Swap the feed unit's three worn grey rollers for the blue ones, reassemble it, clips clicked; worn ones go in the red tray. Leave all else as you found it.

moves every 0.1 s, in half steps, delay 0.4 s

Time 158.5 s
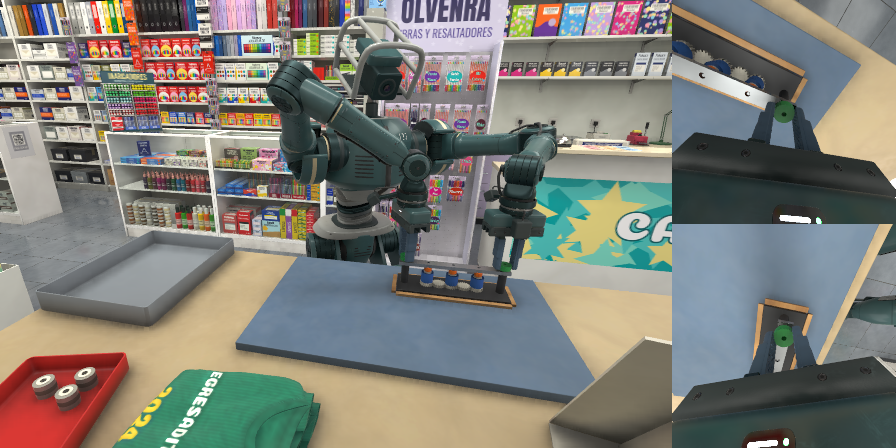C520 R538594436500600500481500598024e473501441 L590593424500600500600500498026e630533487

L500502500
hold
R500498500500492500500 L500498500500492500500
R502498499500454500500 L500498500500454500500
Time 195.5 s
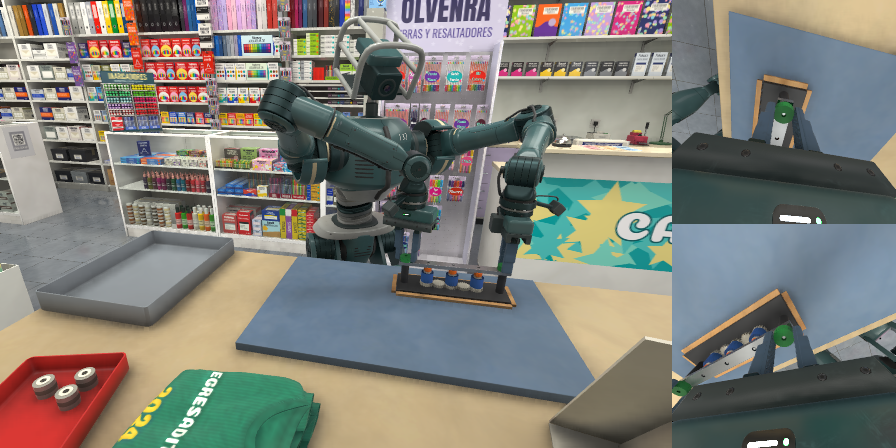C520 R538595436500600500413500550026e469510436 L590594424500600499473499404025e627521487

L500500500503552500500
L500500500500540500504
hold
L500500500500504500500
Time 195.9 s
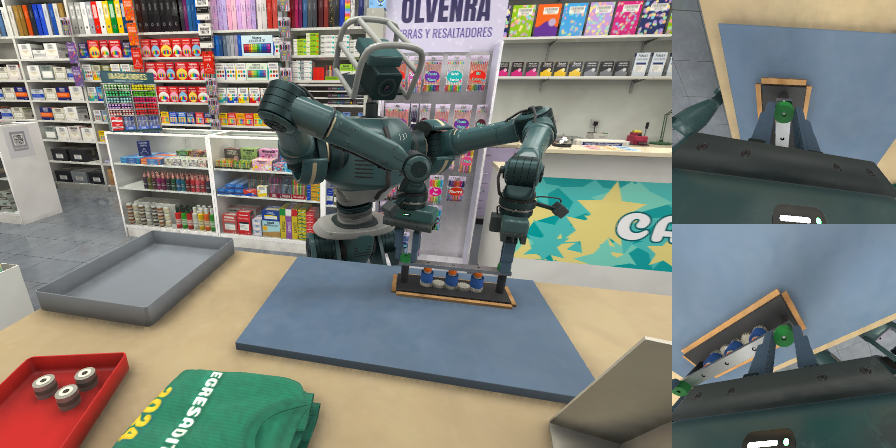C520 R538595436500600500413500550026e469510436 L590594424500600499463499407025e627522488

hold
hold
hold
R500500500500500500534 L500500500500502500534
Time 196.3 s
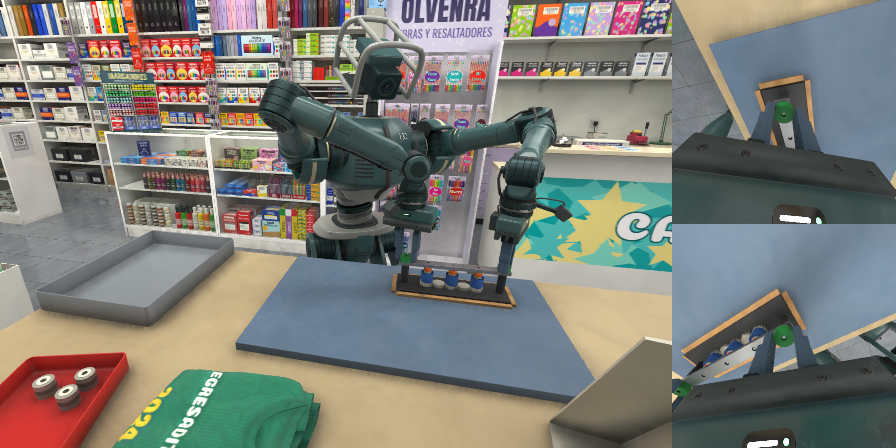C520 R538595436500600500413500550026e469509436 L590594423500600500441500419026e627523487

hold
hold
hold
hold
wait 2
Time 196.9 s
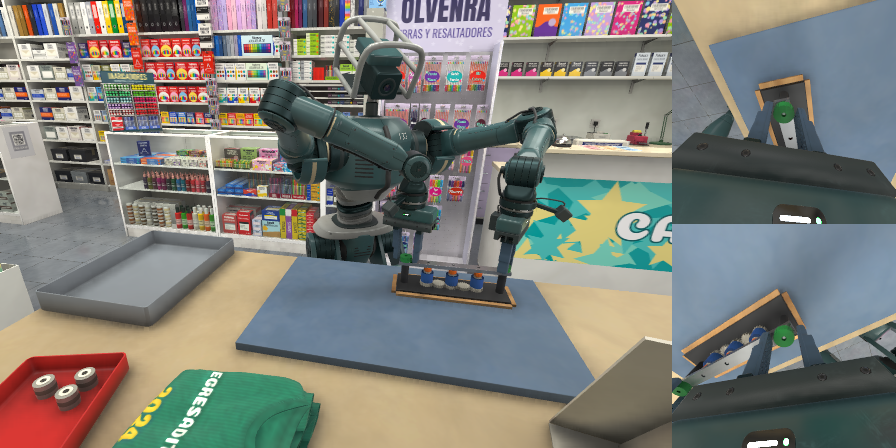C520 R538595436500600500413500550040e469510436 L590594423500600500440500420036e627523487

hold
R500490500 L498490501
R500472500 L498472501
R497448503 L501446502
R495426507 L507424505
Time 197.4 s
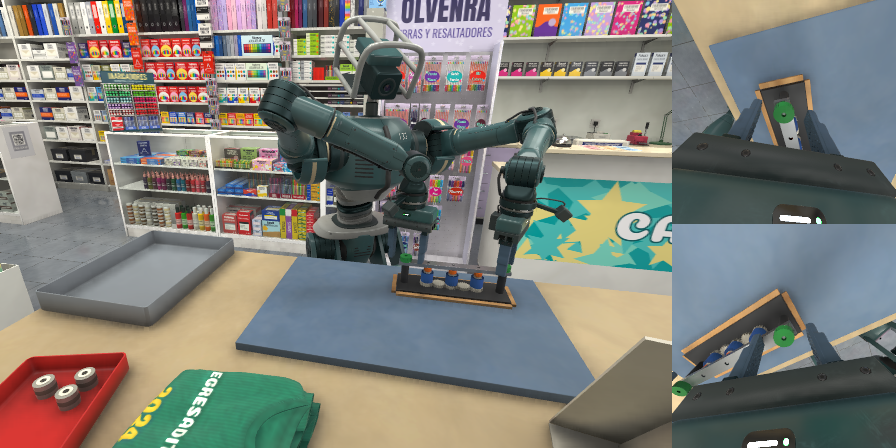C520 R538595436500600500413500550060e469509436 L590594423500600500440500420060e627523487

R490418522 L520418514
R478420545e467456533 L539420530
R469430560 L553430541
R467444567 L559444545
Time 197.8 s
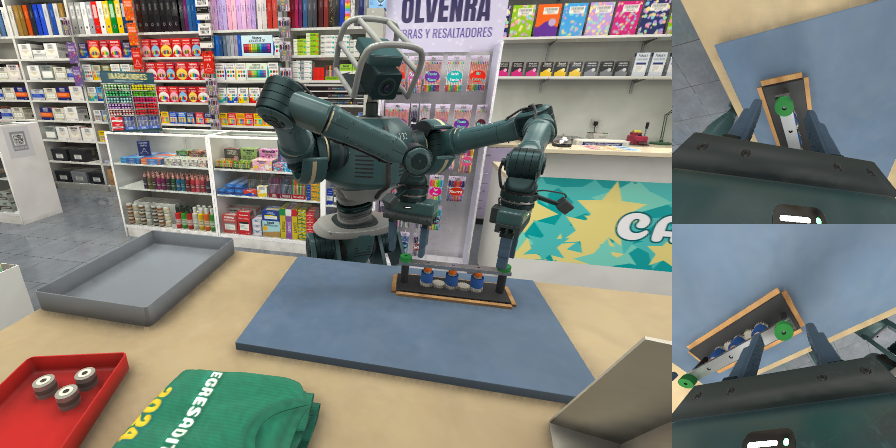C520 R538589436500600500413500550060e467507437 L590588424500600500440500420060e627520488

R470460557 L551460538
R478476539 L533476527e518488534
R488488520 L519486516
R496494508
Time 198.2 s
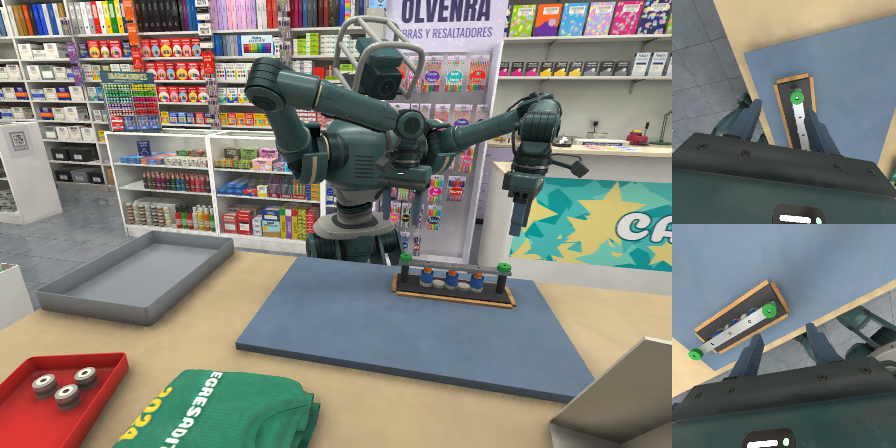C520 R534572444500600500413500550060e460498443 L597571430500600500440500420060e632513497

L503500500
hold
R500502500
hold
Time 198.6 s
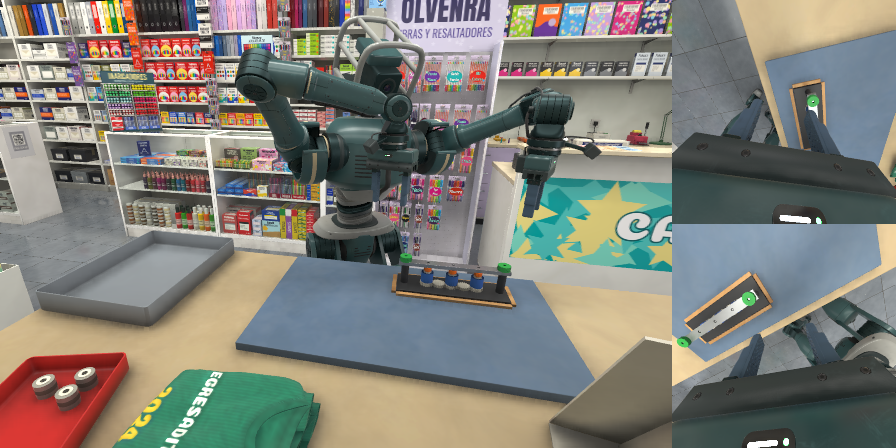C520 R529565453500600500413500550060e455495447 L605565436500600500440500420060e637511505

hold
hold
hold
hold
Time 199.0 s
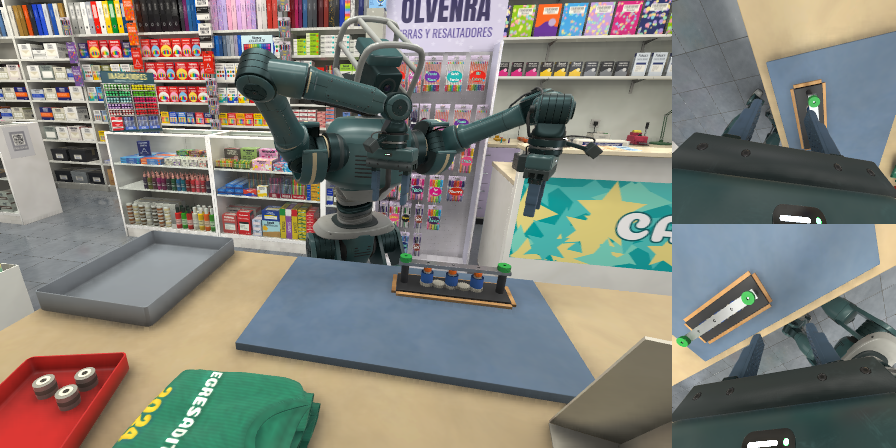C520 R529565453500600500413500550060e455495447 L606565436500600500440500420060e637511505

hold
hold
hold
hold
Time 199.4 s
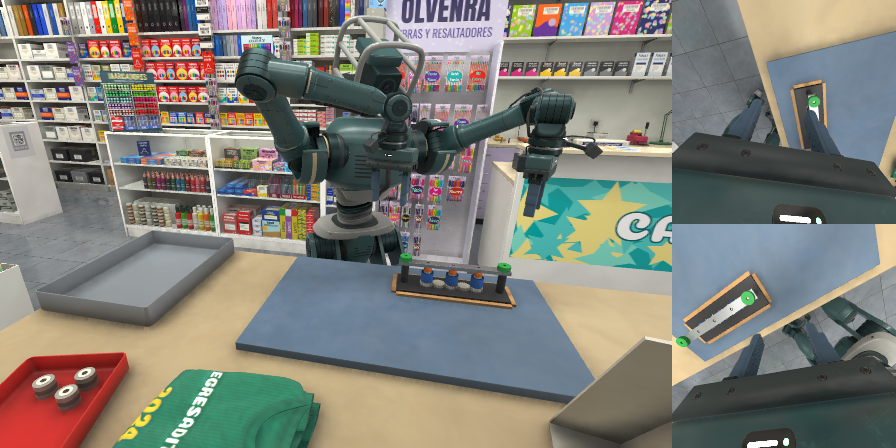C520 R529565453500600500413500550060e455495447 L606565436500600500440500420060e637511505

done
